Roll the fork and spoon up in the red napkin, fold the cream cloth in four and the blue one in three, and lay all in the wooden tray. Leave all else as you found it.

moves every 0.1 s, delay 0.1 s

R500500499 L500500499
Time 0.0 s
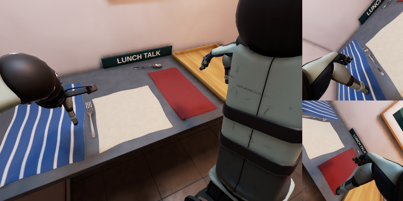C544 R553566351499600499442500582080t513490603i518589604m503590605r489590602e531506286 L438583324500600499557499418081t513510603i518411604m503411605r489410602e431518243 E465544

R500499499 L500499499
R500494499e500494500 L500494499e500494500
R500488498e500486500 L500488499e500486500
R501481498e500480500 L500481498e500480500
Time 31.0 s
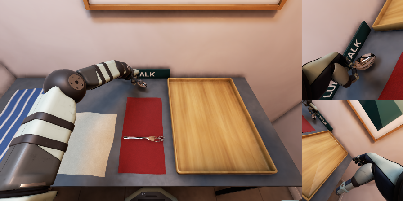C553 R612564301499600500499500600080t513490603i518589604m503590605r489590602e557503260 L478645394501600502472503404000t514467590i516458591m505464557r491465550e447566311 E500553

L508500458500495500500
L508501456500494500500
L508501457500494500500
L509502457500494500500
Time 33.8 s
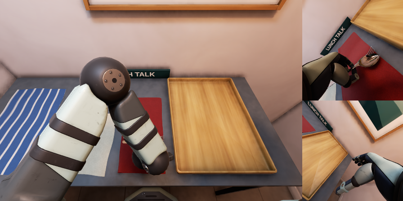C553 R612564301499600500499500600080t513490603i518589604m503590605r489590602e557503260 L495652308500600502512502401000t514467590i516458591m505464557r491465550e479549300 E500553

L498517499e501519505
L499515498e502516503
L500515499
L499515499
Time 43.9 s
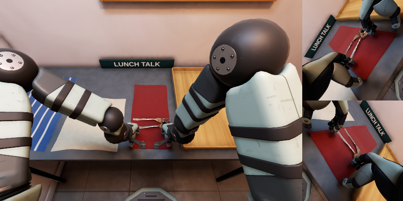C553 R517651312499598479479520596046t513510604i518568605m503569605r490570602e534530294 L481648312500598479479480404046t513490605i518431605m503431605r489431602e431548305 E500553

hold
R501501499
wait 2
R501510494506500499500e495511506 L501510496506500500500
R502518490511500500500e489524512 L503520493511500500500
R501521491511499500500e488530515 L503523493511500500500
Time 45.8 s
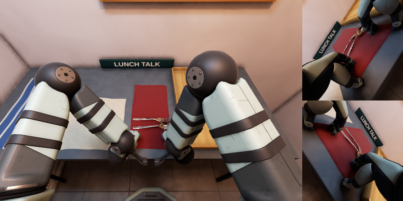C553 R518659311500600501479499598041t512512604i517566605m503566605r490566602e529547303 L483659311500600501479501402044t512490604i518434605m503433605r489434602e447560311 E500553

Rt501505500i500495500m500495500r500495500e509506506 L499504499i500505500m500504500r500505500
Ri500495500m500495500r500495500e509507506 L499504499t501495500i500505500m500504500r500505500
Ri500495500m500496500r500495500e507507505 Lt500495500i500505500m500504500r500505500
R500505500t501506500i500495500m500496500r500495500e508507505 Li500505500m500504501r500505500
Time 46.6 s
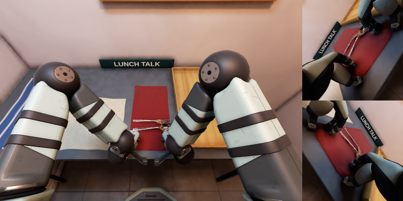C553 R518659311499600501479499598029t512515605i518556606m503557605r490554602e536549306 L483659311501600501479501402029t512485604i518443605m503443605r490446602e446560310 E500553

Rt500507500i500494500m500496501r500495500 L499505500t500494500i500506500m500504500r500505500
Rt500508500i500494500m500495500r500495500 Lt500494500i500506500m500504500r500505500
R502506501t500508500i500493500m500494500r500494500 Lt501493500i500506500m500504500r500505500
Rt500509499i500493499m500494499r500494500 L498505500t501493500i500506500m500504501r500505500
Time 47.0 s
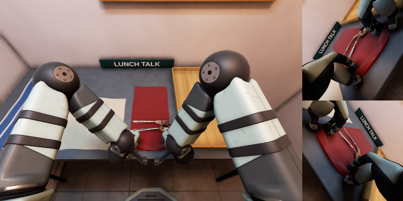C553 R518659311499600501479499598019t512519605i518551606m503551605r490548602e537549306 L483659311501600501479501402021t512482605i518449606m504448605r489452602e446559310 E500553

Rt500510499i500492499m500494500r500494500 L498505501t500492499i500507499m500504500r500506500
Rt500510499i500492499m500495500r500494500 Lt500493500i499507499m500505500r500506500
Rm500495500r500495500 Lt500494500i499507499m500505500r500506500
R502506500t500508499i499493498m500495500 Lt500494500m500504500
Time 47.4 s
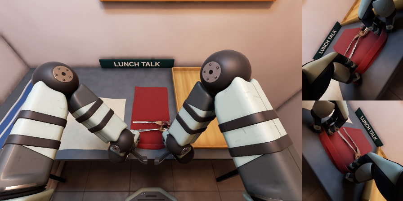C553 R518659311499600501479499598005t512526605i518544606m503544605r489541603e537549306 L483659312501600501479501402008t512475605i518455606m504454605r489459603e446559310 E500553

R501506501t500508499m500495500 L498505500t500493499i500506498m500505500
Rt500508499m500496500 Lt500493499m500505500
L499505502t500493499m500505500
R502506501t501514496i499494498m500497498 Lt500492499
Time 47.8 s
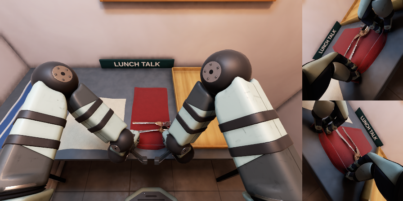C553 R518659311499600501479499598001t512527606i518540605m503540606r490538603e537549306 L483659312501600501479501402000t513472605i518459605m504459605r489462603e445559311 E500553

R502504502t502523492i499489495m501495497 L499503501t500492498i499501500m500501499
R502496505496501499500t503529488i498486493m501493496 L498495504496499501500t501483495i499506498m500503498
R502485509492501499500 L498484508492500501500t502475490i498512495m500506497
R501476509490500500500e529464488 L499476510490500500500t502475489i498515493m501508496
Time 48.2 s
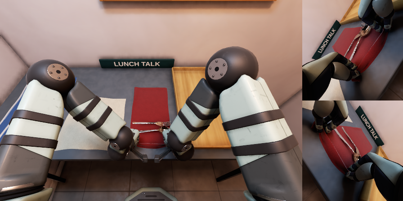C553 R518657312500600497479503598000t512529606i516541605m503541606r490538603e539547305 L482657312500600497480497402000t513469605i518458606m503460605r489462602e444558309 E500553

R501474507491499500500i498485493 L500474507491500500500t502475489m501508496
R500483504494499500500 L500483504494500500500
Rm501491496 L500494501
R500500500 Li497516493m498507496
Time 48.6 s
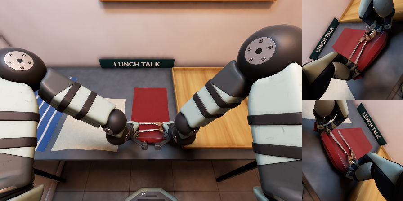C553 R518649315500599486479513597000t513529606i518540605m503541606r490538603e549535301 L482649315500599486480487403000t515468605i519457606m506461605r489462602e435548306 E500553

Rm501491495
Rt503528488
hold
hold
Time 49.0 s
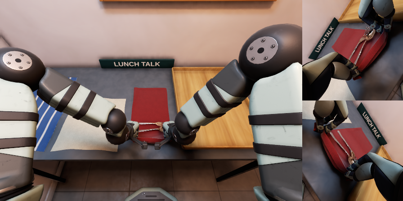C553 R518649314500599486479514597000t513528606i518540605m503540606r490538603e549535300 L482649315500599486480486403000t515468605i518457606m506461605r489462602e434548305 E500553

hold
R501501511498500500500t502527489 L500500511498500500500t500476490
R501501522496500500500t502525490i497488494m501492496 L499500522496500500500t500478491i499514494m498506497e483504498
R501500529495500500500t502523491m501493496 L499500528495500500500t500480492i499513494
R501500529495500500500t501522492i497489495 L499501527495500500500t500481493i499513495m499505498
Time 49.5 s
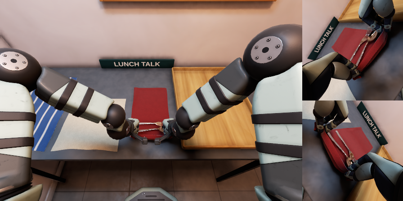C553 R518649319500599483479516596000t513528606i519540605m504540606r490538603e552535301 L482649319500599483480484403000t515468605i517457606m505462605r489462602e431548305 E500553

R501500527495500500500t501521492i496490495m499493496 L499501526495500500500t500483493i501513495
R501501526494500500500t500521493i496490496 L498502526494501500500m501504498
R501503525493500500500t500520493m499493497 L498504525493501500500t500484494
R501505525493500500500 L499505524493500500500i499512496
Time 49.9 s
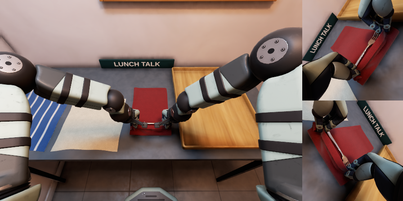C553 R518649330500597475479524595000t514528606i521539605m505541606r490538603e556537302 L482649330500597475479476405000t515468605i517457606m503463605r489462602e428550305 E500553

R501506523492500500500i495491496 L500506522492500500500
R501507519492500500500t500519493 L499507519492500500500
R501505511495500500500 L499506512495500501500
L499503504498500501500t500484494m501503498
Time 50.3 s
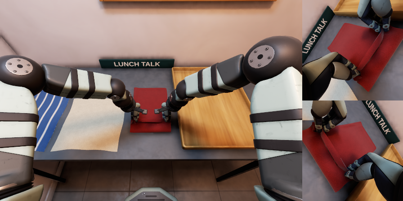C553 R518651340500593464479535591000t513529606i517541605m504540606r490538603e556542304 L482650339501593464479465409000t514468605i516457606m503463605r489462602e431553306 E500553

hold
R501501498500500499500 Li501511496
R501501499m500495497
hold
